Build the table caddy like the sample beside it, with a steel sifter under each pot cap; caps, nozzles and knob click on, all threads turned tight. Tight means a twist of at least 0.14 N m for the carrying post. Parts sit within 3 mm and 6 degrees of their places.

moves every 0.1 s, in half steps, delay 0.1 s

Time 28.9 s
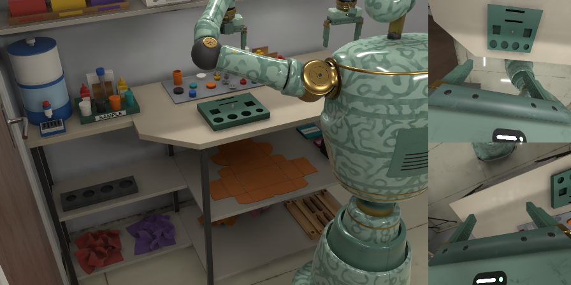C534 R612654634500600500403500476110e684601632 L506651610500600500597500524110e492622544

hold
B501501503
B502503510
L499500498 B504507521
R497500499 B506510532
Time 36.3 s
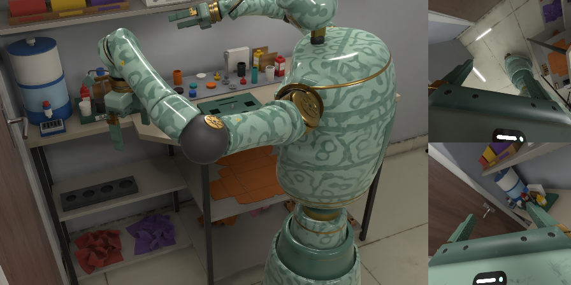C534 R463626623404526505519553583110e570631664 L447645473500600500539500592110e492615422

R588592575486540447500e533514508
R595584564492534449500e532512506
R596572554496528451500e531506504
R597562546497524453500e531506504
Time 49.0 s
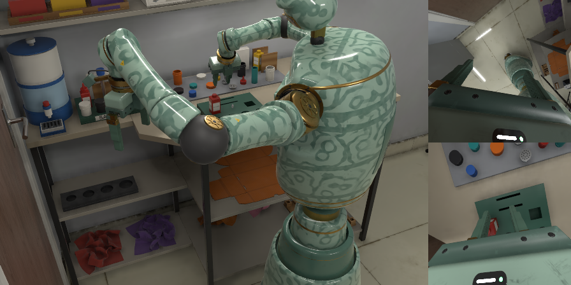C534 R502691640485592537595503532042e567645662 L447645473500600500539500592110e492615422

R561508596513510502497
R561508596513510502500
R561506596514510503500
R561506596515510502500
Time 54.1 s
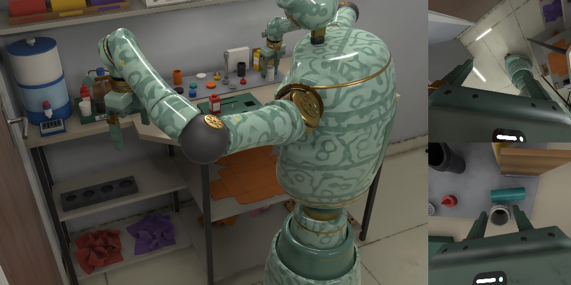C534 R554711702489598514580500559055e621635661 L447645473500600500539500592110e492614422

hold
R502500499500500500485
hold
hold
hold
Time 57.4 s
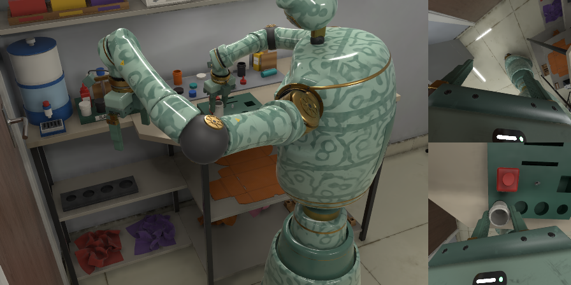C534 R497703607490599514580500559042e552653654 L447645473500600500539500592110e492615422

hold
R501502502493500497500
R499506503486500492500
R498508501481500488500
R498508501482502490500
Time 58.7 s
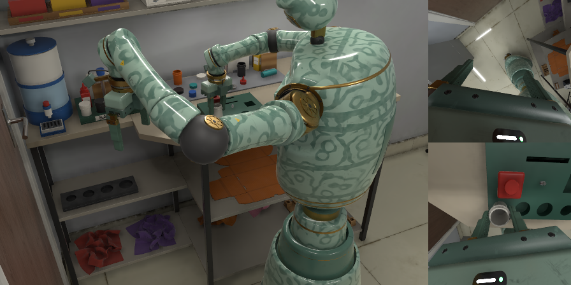C534 R496706608496600502581502559042e554656654 L447645473500600500539500592110e492615422

R503502493513500511500
R504502495510500508500
hold
R502500499
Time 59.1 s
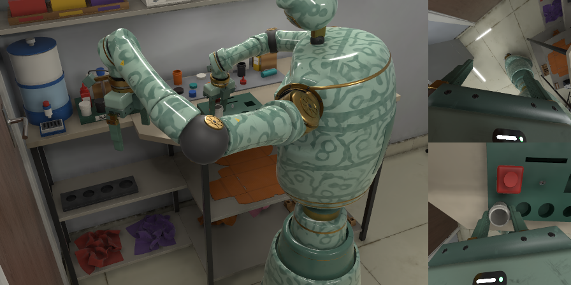C534 R497707607490599511581502559042e553656654 L447645473500600500539500592110e492615422

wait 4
R502500499
hold
hold
hold
R502508499
R502514499
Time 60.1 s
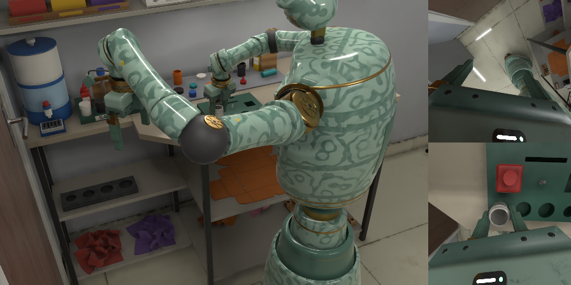C534 R497707607490599512581502559042e553656654 L447645473500600500539500592110e492615422

R502516499
R502512499
R502508499
R502504499500500500507
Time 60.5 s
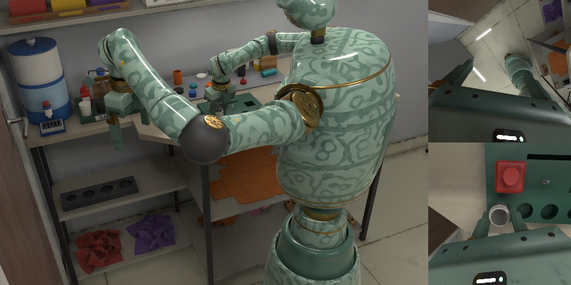C534 R497710607490599512581502559042e553658653 L447645473500600500539500592110e492615422

hold
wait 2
R500496500
R500480500
R501460502
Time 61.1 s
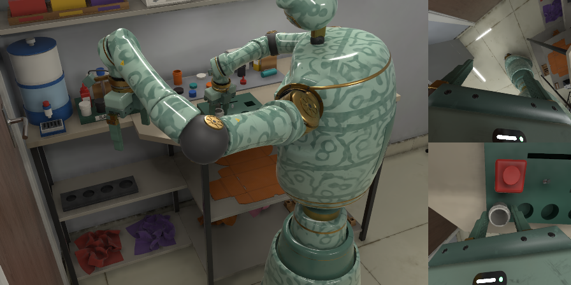C534 R497711607490599512581501559049e553658653 L447645473500600500539500592110e492615422

R505434511
R510418524500498500500
R520422549500496500500e536454527
R531440573500494500500e563474534
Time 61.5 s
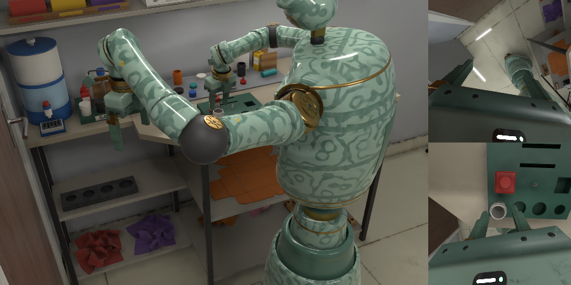C534 R498698610489599512580502560049e554650656 L447645473500600500539500592110e492615422

R537462590500494500500
R540480595501492497500
R541496594501492497500
R541506597502492499506
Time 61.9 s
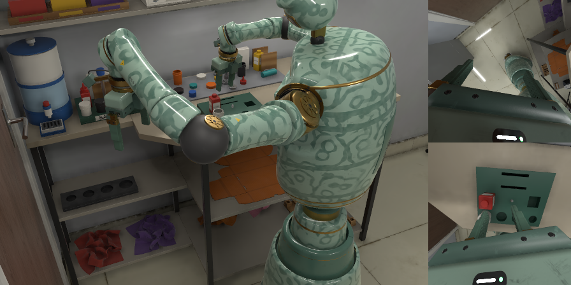C534 R505689627489599511577502563049e569646663 L447645473500600500539500592110e492615422

R541512597500494500500
R541514597500494500500
R541514597500492500500
R541514597502492499500
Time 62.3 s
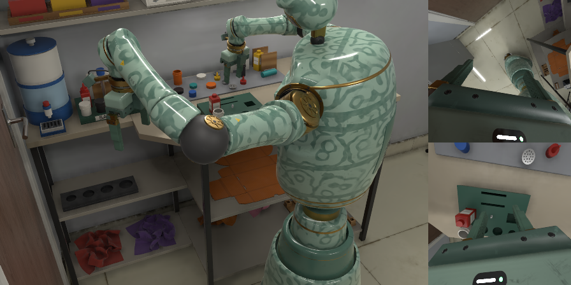C534 R513691648488599511574501567055e588646666 L447645473500600500539500592110e492615422

R540512595502492499500
R540512595500492500500
R541512597500492500500
R541512597500492500500
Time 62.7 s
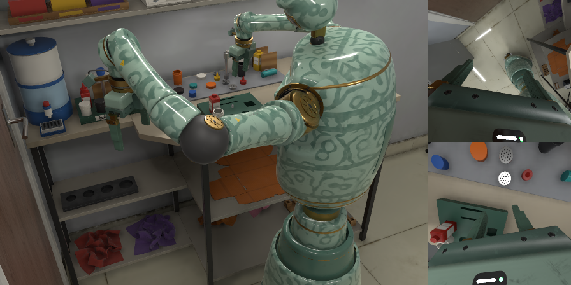C534 R521694669488599511570501572055e600644666 L447645473500600500539500592110e492615422

R541512597500492500500
R540514595503494501500
R538518592503494501500
R536522586500492500500
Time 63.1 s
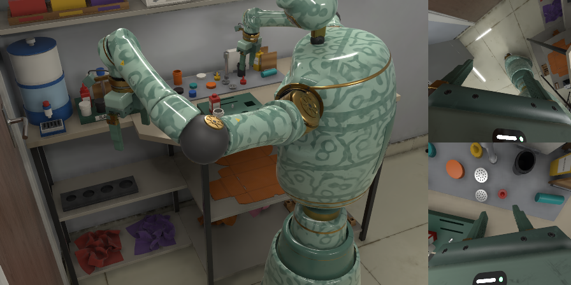C534 R529697689487599511566501575055e606642665 L447645473500600500539500592110e492615422

R527522568500494500500
R519518547
R509508523503498501500
hold
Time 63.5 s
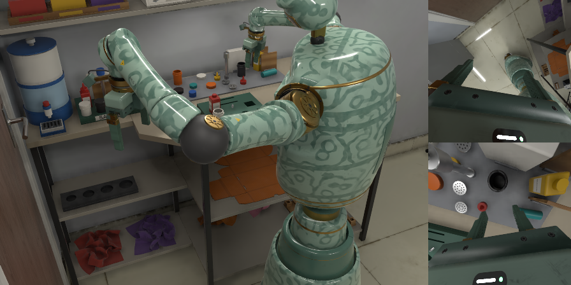C534 R535702704487599510563501578055e606643665 L447645473500600500539500592110e492615422

hold
hold
hold
hold
hold
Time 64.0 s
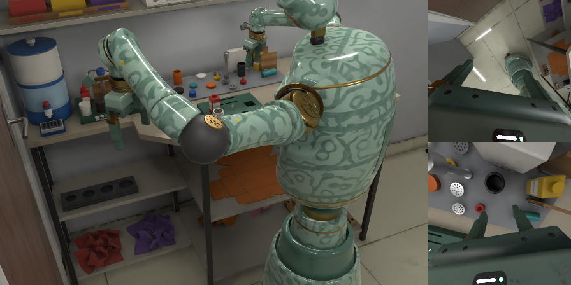C534 R535702705486598511562500578055e607643665 L447645473500600500539500592110e492615422

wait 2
R489500509
R475498520
R461498531
R454498540
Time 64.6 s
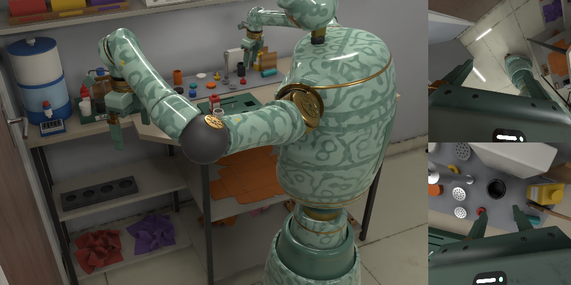C534 R532702708486598511562500578055e603645665 L447645473500600500539500592110e492615422

R459498537
R470498528
R485498514
hold
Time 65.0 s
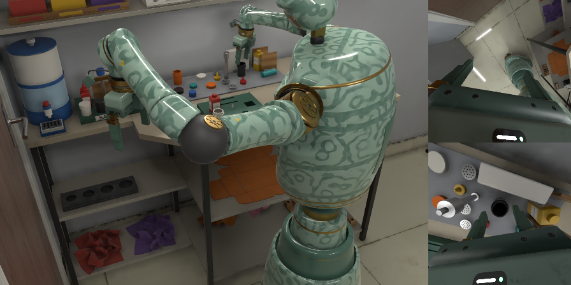C534 R524702715486599510563500578055e591649666 L447645473500600500539500592110e492615422

R500498500
hold
R500502500
R500518500
R502536499e500502500
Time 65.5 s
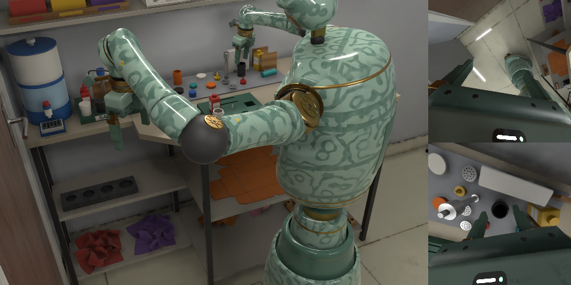C534 R524702715486598511563500578055e590649666 L447645473500600500539500592110e492615422

R502544499e499508498
R503536501
R502524499
R500510500
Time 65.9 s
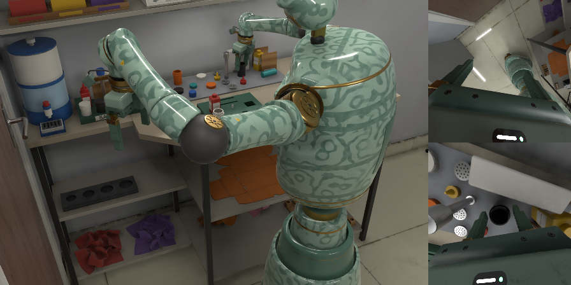C534 R524711715487598511563500578055e589651665 L447645473500600500539500592110e492614422

hold
hold
R502498499500500500485
hold
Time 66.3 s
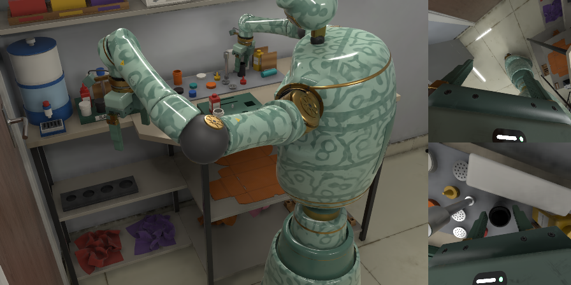C534 R524711715487598511563500578054e589651665 L447645473500600500539500592110e492614422

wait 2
R502496499
R505480497
R513462490500498500500
R531456467500496500500
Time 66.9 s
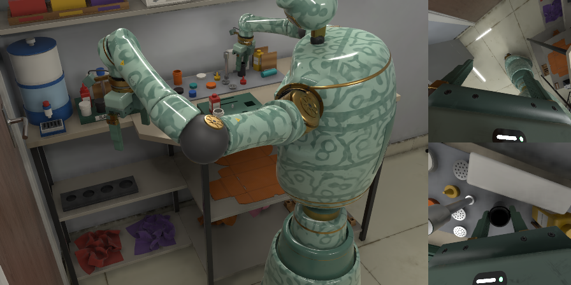C534 R524710715487598511563500578042e590651665 L447645473500600500539500592110e492614422

R542458439500494500500
R526462416500494500500
R496466402497494499500
R477476394497492499500
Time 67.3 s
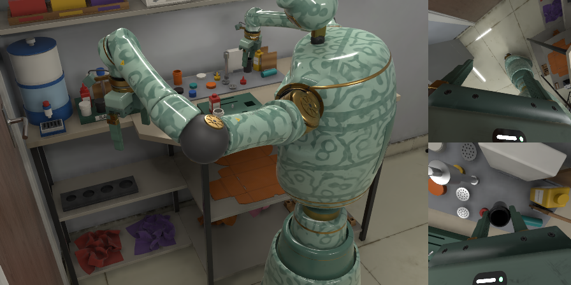C534 R530701704486598512560499580042e603644665 L447645473500600500539500592110e492614422

R474484392497492499500
R475494391500492500500
R477498390500492500500
R474500389497492499500
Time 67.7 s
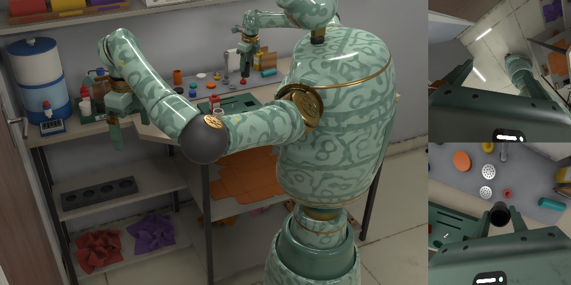C534 R526697682486598511555499583042e606643665 L447645473500600500539500592110e492614422

R473500390497492499500
R473500390498492501500
R474500389500492500500e455514504
R474500389500492500500
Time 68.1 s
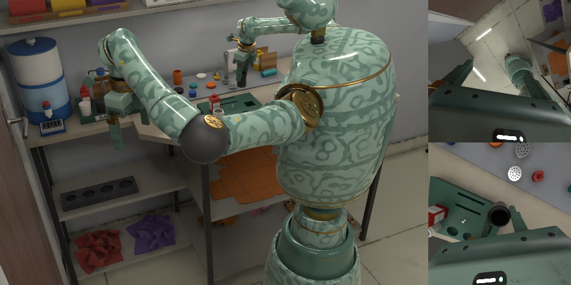C534 R520697658485598509550500586042e601646665 L447645473500600500539500592110e492614422

R474498392500492500500
R475498394498492501500
R476500393498492501500
R475508394500492500500
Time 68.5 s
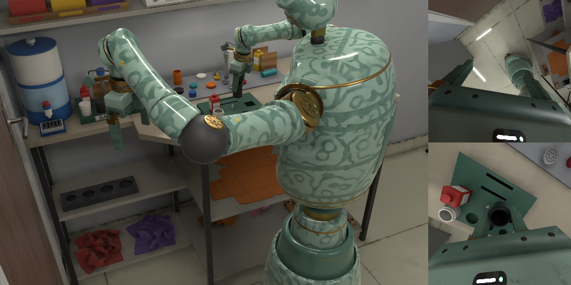C534 R515697635484598508546500589042e588650665 L447645473500600500539500592110e492615422

R476516400500492500500
R483522426500494500500
R491524454
R497516480498498501500
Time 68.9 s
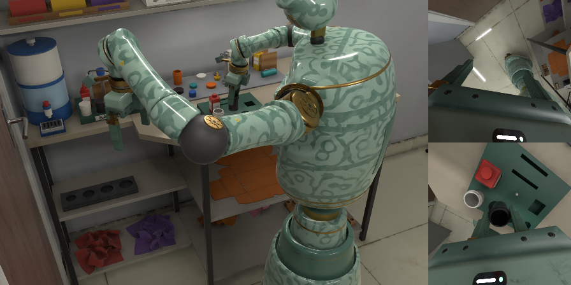C534 R511700615484598508541499591042e571654662 L447645473500600500539500592110e492615422

R500506493
hold
hold
R498504501496500493500
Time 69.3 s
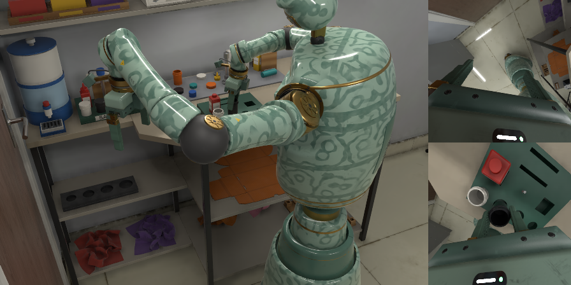C534 R510703612484598507540500592042e570656661 L447645473500600500539500592110e492615422

R497508502492500486500
R497508502490500483500
R497508502491500482500
R498510501
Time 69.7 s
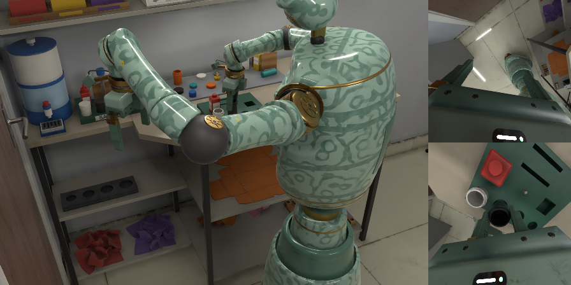C534 R510704613492600502540501592042e568656660 L447645473500600500539500592110e492615422

R500510500498500497500
R500508500
R498504504
R497502502502500503500
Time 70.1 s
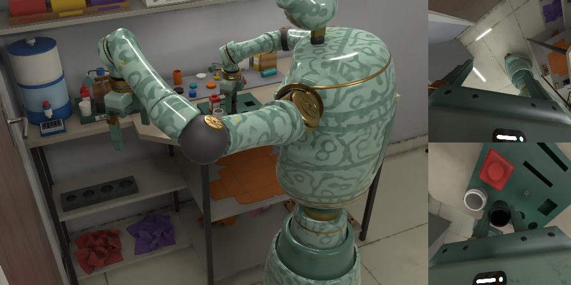C534 R509706613497600500540501592042e567657660 L447645473500600500539500592110e492615422

R498502501503502505500
R503502498505500511500
R505502497508500516500
R508504498507500515500
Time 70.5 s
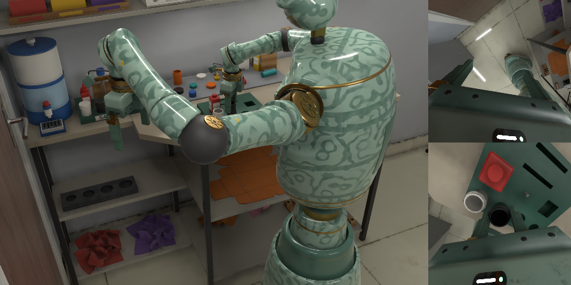C534 R509707613493600502540501592042e568658660 L447645473500600500539500592110e492615422

R505502497505500511500
R503502498
hold
hold
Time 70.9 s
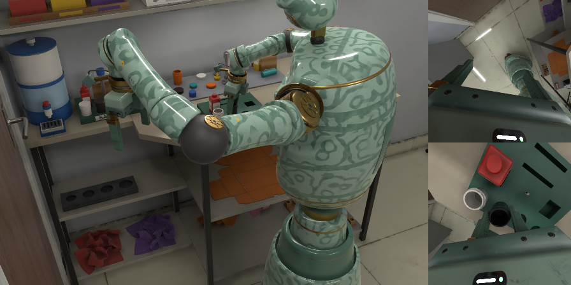C534 R510708613484599506540501592042e571659660 L447645473500600500539500592110e492615422

hold
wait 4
R503506501
R503514501
R502516499
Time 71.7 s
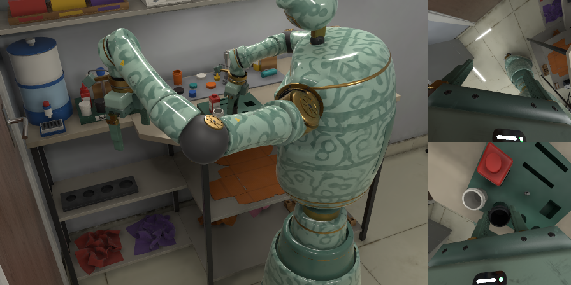C534 R510709613484599505540501592042e571659660 L447645473500600500539500592110e492615422

R502512499
R502508499
R502504499500500500507
hold
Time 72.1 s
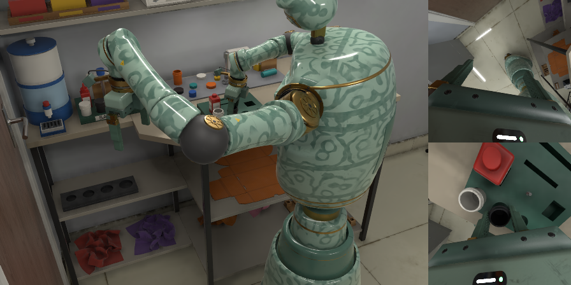C534 R510711613484599505540501592042e572661660 L447645473500600500539500592110e492615422

hold
hold
R501496502
R501480502
R501460502
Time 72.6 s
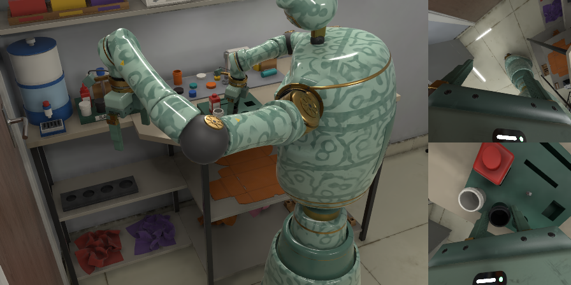C534 R510711613485599505540501592049e572661660 L447645473500600500539500592110e492615422

R502444503
R506442513500502500500
R516458534500504500500
R530480557500506500500
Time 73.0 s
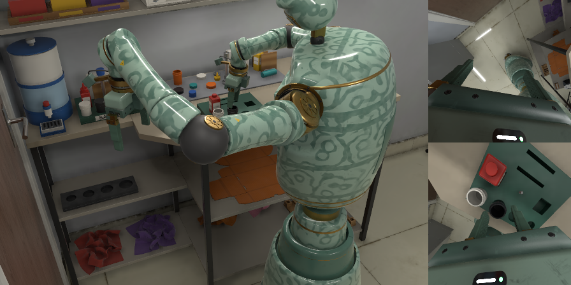C534 R511700615484599506541501591049e571655662 L447645473500600500539500592110e492615422

R541496578500508500500
R548502593500510500500
R551506598500512500500
R551508598500510500500
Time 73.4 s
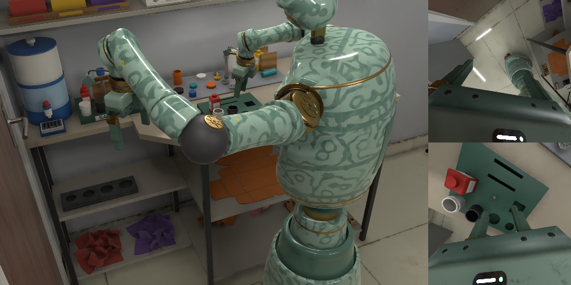C534 R519699632484599507546501589049e588650665 L447645473500600500539500592110e492615422

R551508598501510497500
R549508599502510499500
R549508599500512500500
R552508600500512500500
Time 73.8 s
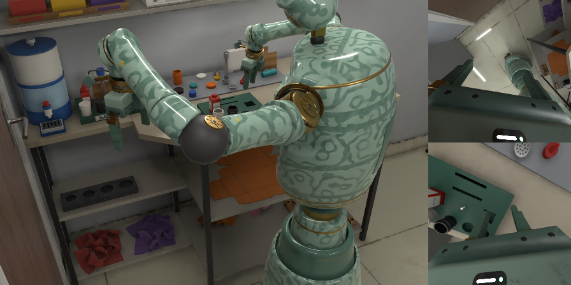C534 R529701654485599508553501585049e607643665 L447645473500600500539500592110e492615422

R551508598500510500500
R551508598502510499500
R551508598502512499500
R548508597500512500500
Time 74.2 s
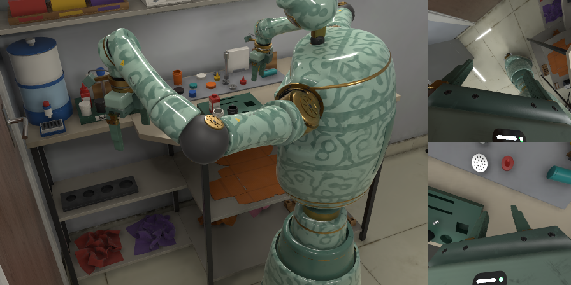C534 R540703675486599509559501580049e618636662 L447645473500600500539500592110e492615422

R549508599500510500500
R549508599502510499500
R549506599503510501500
R549508595501510502500
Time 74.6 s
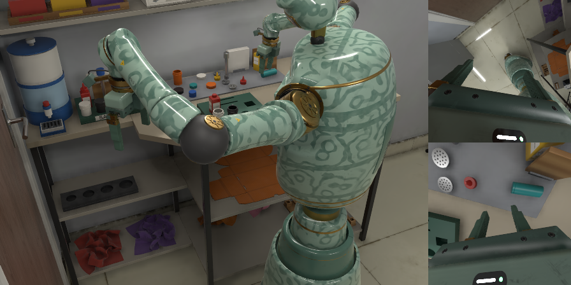C534 R550705696487599511565500576049e621634661 L447645473500600500539500592110e492615422

R544508588502510499500
R536508574502508499500
R522514547
R512520523
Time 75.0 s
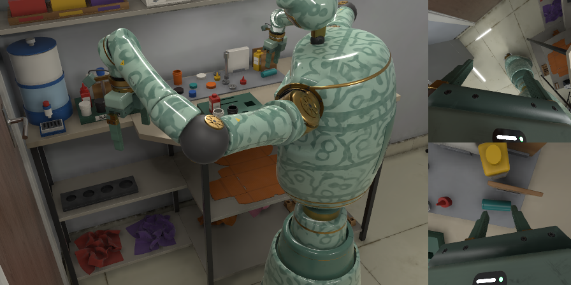C534 R558707714488599512570500571049e619635661 L447645473500600500539500592110e492615422

R504516507500502500500
hold
hold
hold
hold
